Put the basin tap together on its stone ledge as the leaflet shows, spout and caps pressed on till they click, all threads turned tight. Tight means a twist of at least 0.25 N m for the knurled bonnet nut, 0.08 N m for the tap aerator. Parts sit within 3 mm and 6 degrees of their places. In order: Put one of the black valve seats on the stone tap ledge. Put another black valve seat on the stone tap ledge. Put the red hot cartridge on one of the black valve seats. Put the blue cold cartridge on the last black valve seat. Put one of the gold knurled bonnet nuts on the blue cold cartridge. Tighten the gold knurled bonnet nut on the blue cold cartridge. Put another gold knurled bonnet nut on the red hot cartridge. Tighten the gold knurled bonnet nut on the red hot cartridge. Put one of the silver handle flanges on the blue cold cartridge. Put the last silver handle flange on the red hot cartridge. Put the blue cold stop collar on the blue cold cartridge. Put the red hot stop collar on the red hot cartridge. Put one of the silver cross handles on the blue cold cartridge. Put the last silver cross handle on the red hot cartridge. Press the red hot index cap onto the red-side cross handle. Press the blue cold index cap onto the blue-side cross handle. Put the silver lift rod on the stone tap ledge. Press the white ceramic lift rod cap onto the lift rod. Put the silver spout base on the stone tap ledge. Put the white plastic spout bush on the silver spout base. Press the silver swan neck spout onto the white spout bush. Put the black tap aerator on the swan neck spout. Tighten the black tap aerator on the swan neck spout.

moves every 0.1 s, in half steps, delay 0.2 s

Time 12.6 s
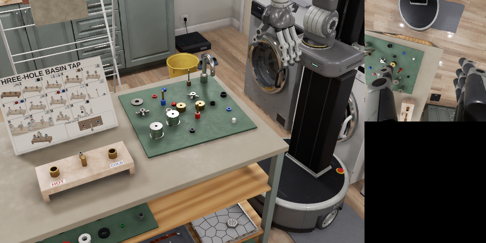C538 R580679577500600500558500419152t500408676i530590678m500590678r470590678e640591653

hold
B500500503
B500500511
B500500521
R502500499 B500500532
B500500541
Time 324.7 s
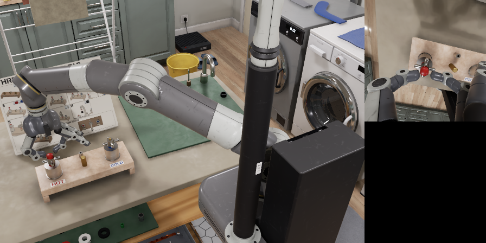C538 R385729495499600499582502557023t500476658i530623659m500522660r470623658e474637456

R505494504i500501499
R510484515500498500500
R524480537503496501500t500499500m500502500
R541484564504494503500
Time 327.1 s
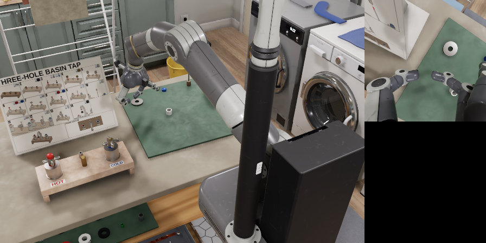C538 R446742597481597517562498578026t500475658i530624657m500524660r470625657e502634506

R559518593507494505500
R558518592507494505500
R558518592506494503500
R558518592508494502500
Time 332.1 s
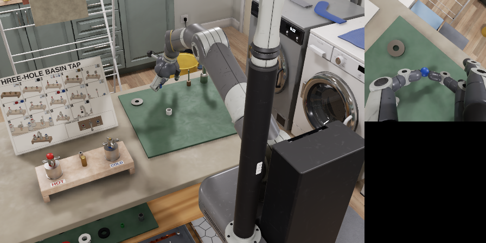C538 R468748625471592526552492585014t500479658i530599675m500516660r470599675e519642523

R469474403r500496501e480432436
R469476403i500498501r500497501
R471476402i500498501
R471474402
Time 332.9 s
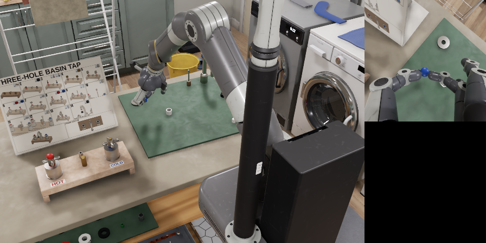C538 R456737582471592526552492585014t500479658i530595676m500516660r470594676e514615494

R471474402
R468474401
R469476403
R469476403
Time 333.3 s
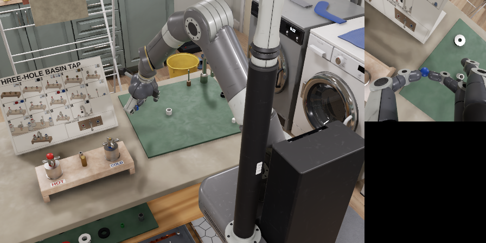C538 R449731560471592526552492585014t500479658i530595676m500516660r470594676e515606478

R469474403
R469474403
R469476403
R470478405
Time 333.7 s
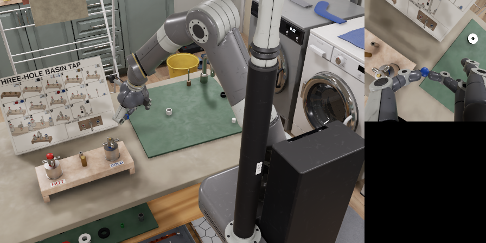C538 R443725538471592526552492585014t500479658i530595676m500516660r470594676e517601464

R472482409
R479494430
R486506457
R492508481
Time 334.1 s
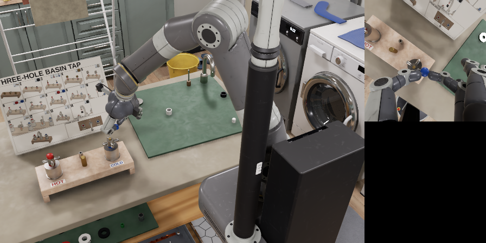C538 R437721519472592526552492585014t500479658i530595676m500516660r470594676e520598453

R499504494
hold
R500500500
hold
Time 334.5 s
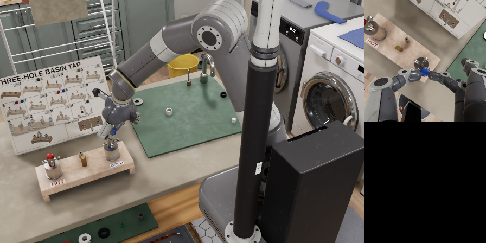C538 R437723516472592526552492585014t500479658i530595676m500516660r470594676e519598452

hold
hold
R492506502496500500500
R482514505492500502500
R482520505494500501500
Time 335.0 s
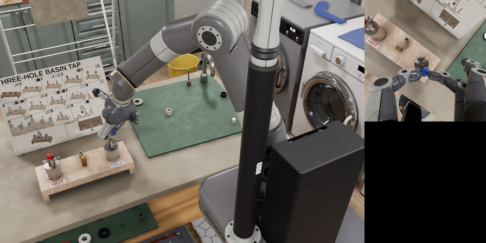C538 R436723516472593525552493585014t500479658i530595676m500516660r470594676e518599453

R488522504496500500500
R494522501
R498522501498500501500
R500522500
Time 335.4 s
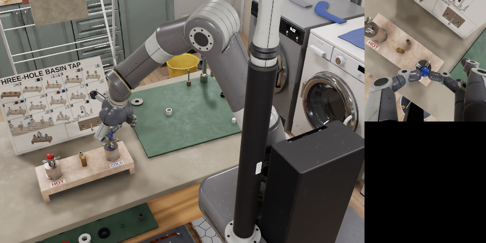C538 R433727517472594521552497585014t500479658i530595676m500516660r470594676e514601456

R500518500
R500514500
hold
Rm500481491
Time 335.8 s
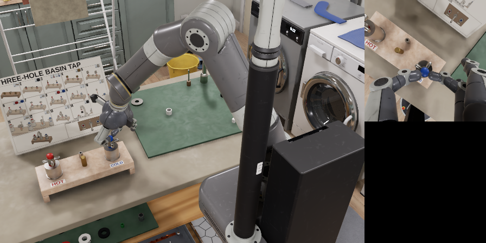C538 R433730517471593521552497585014t500480658i530595676m500517660r470594676e513602457

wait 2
R500508500
R500502500
R500498500
R500494500
hold
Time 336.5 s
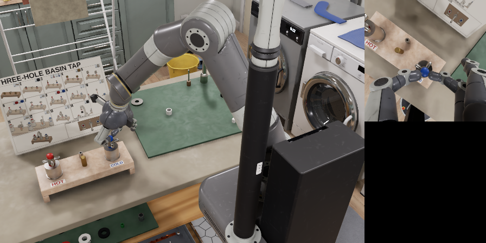C538 R433730517471594521552497585014t500480658i530595676m500516660r470594676e513602457

R498494501
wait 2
Rt500507496m500490495
Rt500500499m500499500
Rt500498500m500502500
Rt500497500m500503500
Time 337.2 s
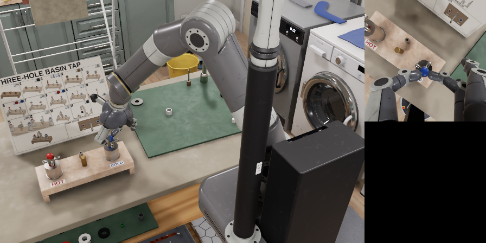C538 R433730517472594521552497585013t500479659i530595676m500516661r470594676e513601457

Rt500495500m500505499
Rt500497500i500514493r500513493
Rt500499499i500517491r500520489
Rt500501499i500520487
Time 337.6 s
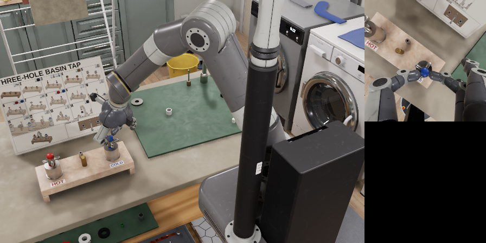C538 R432729517471594521552497585021t500476659i530598675m500520661r470597675e513601457

Ri500514490r500514490
Ri500513490r500512491
Ri500509493r500510492
hold
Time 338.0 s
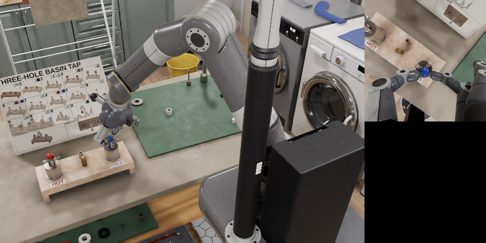C538 R433729517471594521552497585021t500476658i530617663m500521660r470616664e513601457

hold
R503486505502498499500i500501499
R508472516504494498500
R523468540506486494500
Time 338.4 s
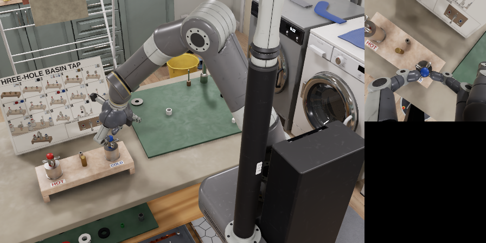C538 R433728517471594521552497586021t500477658i530624658m500521660r470624657e514601457

R537474569508478489500
R543488586509474486500
R547504593512470485500
R548510595512470485500
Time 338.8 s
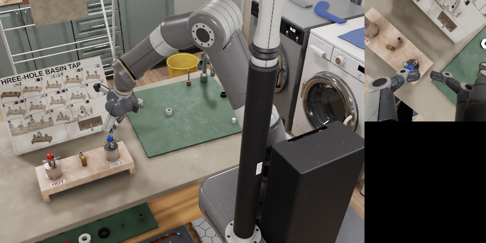C538 R440723531475594522537488592021t500477658i530624657m500521660r470624657e517600461

R550512594512470485500
R549510596512470485500
R548510595510470485500
R550510594510468485500
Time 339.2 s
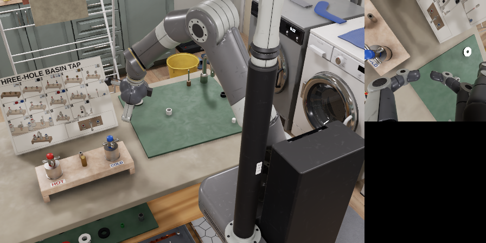C538 R450725552480595526512476596021t500477658i530624657m500521660r470624657e516603472

R550510594511468483500
R550510594511470483500
R547510593509470484500
R550510594509470484500
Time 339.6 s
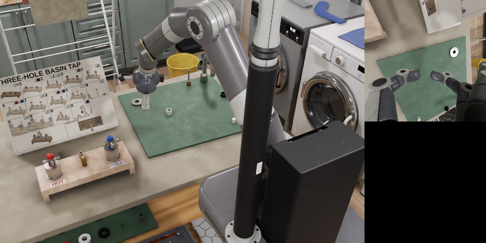C538 R461728573486595529485469594021t500477658i530624657m500521660r470624657e516608484

R551510595509470484500
R548510595509470482500
R548510595509470482500
R548510595507468483500
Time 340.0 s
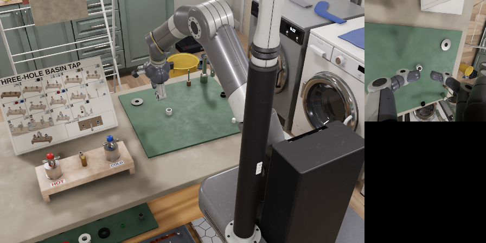C538 R471730592490594531462467587021t500477658i530624657m500521660r470624657e517613493

R550510594507468483500
R550510594509470482500
R550510594509470482500
R548510595507470483500
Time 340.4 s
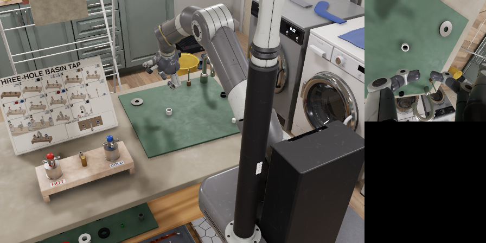C538 R482732616496594535435471571021t500477658i530624657m500521660r470624657e520625510

R548512595506470481500
R550512594506470481500
R547510593506470481500
R546510587504472482500
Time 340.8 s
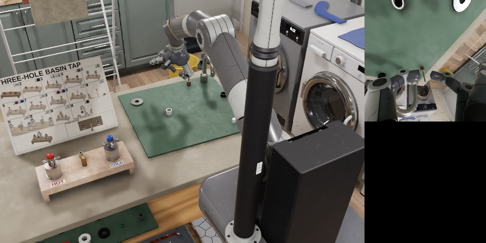C538 R493735637501593537417480552021t500477658i530624657m500521660r470624657e523639523

R540512580505476484500
R530514561505482488500
R518518538502488492500
R508512519502494495500
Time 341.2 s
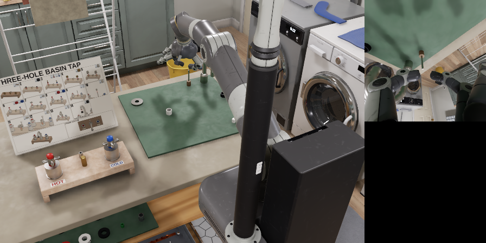C538 R502738654505592540407490535021t500477658i530624657m500521660r470624657e527658533

R504506507
R501500502
R500498500503500501500
hold
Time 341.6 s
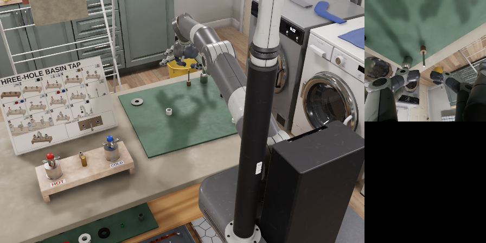C538 R503739656506591541406492533021t500477658i530624657m500521660r470624657e527663535

hold
hold
R500514500
R500532500
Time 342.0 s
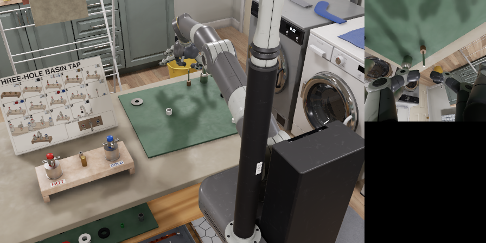C538 R503739657506591541406491533021t500477658i530624657m500521660r470624657e527662534

R500550500
R500556500
R500546500
R500530500
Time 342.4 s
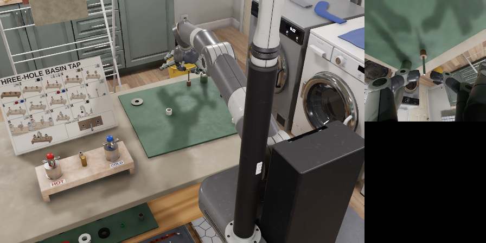C538 R503749656506591541406492533021t500477658i530624657m500521660r470624657e526666535

R499514498
hold
R500498500
Rt500504500m500495499
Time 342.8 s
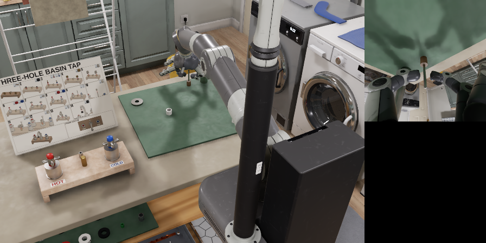C538 R503753656506591541406492533021t500477658i530624657m500521660r470624657e526668536

Rt500505500
Rm500495500
R500500500t500504500m500495500
Rt500503500m500495500
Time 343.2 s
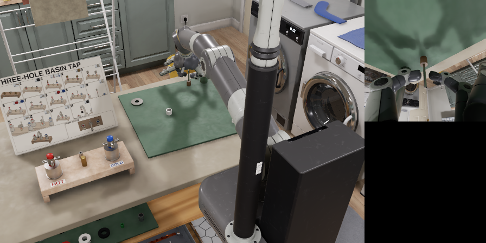C538 R503753656506591541406491533013t500480658i530624657m500517660r470624657e526668536

Rt500503500m500495500
Rt500504500m500495500
Rt500504500m500495500
Rt500499500m500499500
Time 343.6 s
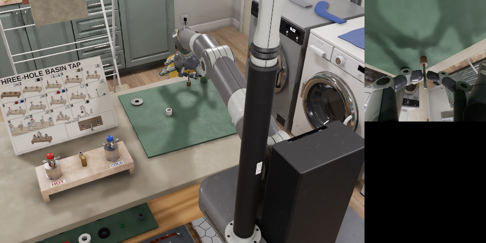C538 R503753656506591541406491533004t500484658i530624657m500511660r470624657e526668536

Rt500503498i500497502m500493496r500498502
Rt500507495i500493506m500487491r500493506
Rt500511493i500493506m500483488r500493506
Ri500492506m500484490r500492506
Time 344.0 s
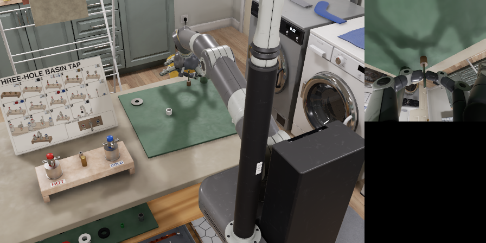C538 R503753656506591541406491533001t500485658i530621659m500509659r470622659e526668536

Rt500511494i500492506r500492506
Ri500492506m500484491r500492506
Ri500492505r500492505
Ri500492505r500492505
